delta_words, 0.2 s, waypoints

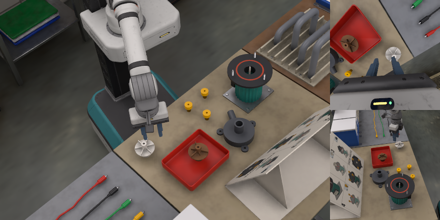R -153 1250 895, 0 100 0, -98 0 -19, 37. Camera 1368, -7 78 62, 100 9 0

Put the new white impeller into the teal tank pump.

R left 32 down 8 away 6 cw 2
